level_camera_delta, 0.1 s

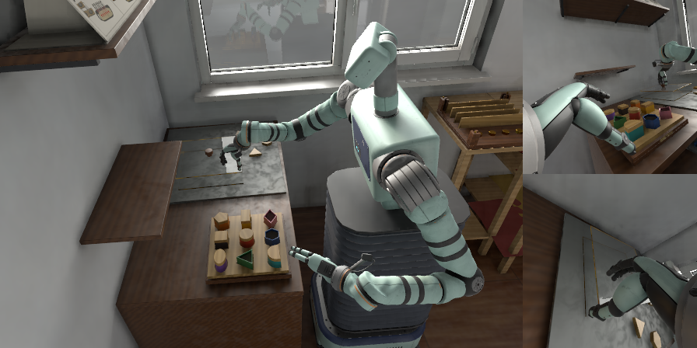R -165 871 1134, -1 100 -1, -81 0 58, 62, tips 13 2 104, 20 77 105, 5 77 105. L 84 842 656, -30 62 73, 84 53 -10, 81, tips 13 10 103, 18 -89 104, 3 -90 105. Base. Camera 1005, -4 63 78, 100 6 0

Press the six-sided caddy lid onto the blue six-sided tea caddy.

R526504559501510499501t500500500i500500500m500500500 L500500500500500500500 B500500500
